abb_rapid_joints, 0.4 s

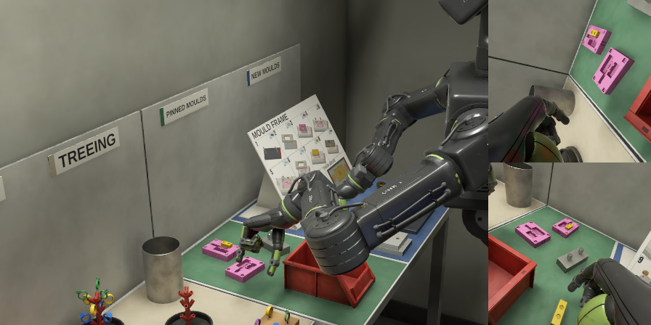R joints 51 49 -92 131 10 -69 107, 367 -85 58, 3 34 -94, 100 -9 -1, 35, tips 15 12 125, 15 82 126, 6 43 74, -10 40 66, -21 39 59. L joints 64 41 -88 117 19 -84 47, 486 169 103, 21 45 -87, -91 40 -1, 50, tips 15 -2 125, 15 -91 125, 7 -44 74, -10 -40 66, -22 -39 59. Torso joints 467. Base. Camera 125 1388 847, 27 -89 -37, -96 -28 -4
T_ROB_R: MoveAbsJ [51.4,48.6,-92.4,130.9,10.0,-69.4,106.8], vmax, fine, tool0;
T_ROB_R: g_MoveTo 34.9;
T_ROB_R: Set_thumb [14.9,12.5,124.6];
T_ROB_R: Set_index [15.3,81.5,125.8];
T_ROB_R: Set_middle [6.4,43.3,73.9];
T_ROB_R: Set_ring [-9.6,40.1,66.2];
T_ROB_R: Set_little [-20.9,38.9,59.5];
T_ROB_L: MoveAbsJ [63.7,41.3,-88.0,116.9,18.5,-83.6,47.1], vmax, fine, tool0;
T_ROB_L: g_MoveTo 50.3;
T_ROB_L: Set_thumb [14.5,-2.2,124.5];
T_ROB_L: Set_index [14.9,-91.2,125.3];
T_ROB_L: Set_middle [6.6,-43.7,74.1];
T_ROB_L: Set_ring [-10.1,-40.1,65.9];
T_ROB_L: Set_little [-21.7,-39.4,59.2];
Set_torso [466.7];
Set_base [0.0,0.0,0.0];

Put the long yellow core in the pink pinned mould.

T_ROB_R: MoveAbsJ [51.2,48.4,-92.4,130.4,9.8,-69.0,106.8], vmax, fine, tool0;
T_ROB_R: g_MoveTo 34.8;
T_ROB_R: Set_thumb [14.4,12.4,124.6];
T_ROB_R: Set_index [15.3,81.0,125.8];
T_ROB_R: Set_middle [6.4,43.3,74.1];
T_ROB_R: Set_ring [-9.7,40.2,66.3];
T_ROB_R: Set_little [-21.5,38.9,59.9];
T_ROB_L: Set_thumb [14.6,-1.5,124.2];
T_ROB_L: Set_index [14.9,-91.4,125.2];
T_ROB_L: Set_middle [6.6,-43.8,73.9];
T_ROB_L: Set_ring [-10.2,-40.1,65.8];
T_ROB_L: Set_little [-21.4,-39.4,58.9];
Set_base [0.0,0.2,0.0];
